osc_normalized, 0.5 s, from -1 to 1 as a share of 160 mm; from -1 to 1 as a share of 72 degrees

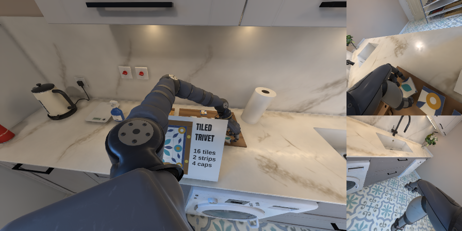R 425 -438 278, 0 0 -100, 100 0 0, 96, tips 15 -12 123, 21 106 124, 4 106 125, -13 107 122, -28 104 102. L 560 324 23, 0 0 -100, -50 86 0, 35, tips 15 -12 124, 15 -81 126, 7 -43 74, -10 -40 66, -21 -39 59. Base. Head 66 43. Camera 84 76 602, 30 67 -68, 91 -41 0

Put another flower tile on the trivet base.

[0.000, 0.000, 0.000, 0.000, 0.000, 0.000, -1.00, 0.000, 0.000, 0.000, 0.000, 0.000, 0.000, 0.000, 0.000, 0.000, 0.000, 0.000, 0.000, 0.000, 0.000, 0.000, 0.000, 0.000, 0.000, 0.000, 0.000, 0.000, 0.51, 0.000, -0.047, 0.000, 0.005, 0.051, 0.000, 0.000, 0.000, 0.000, 0.000, 0.000, 0.000, 0.000, 0.000, 0.000, 0.000, 0.000, 0.000, 0.000, 0.000]
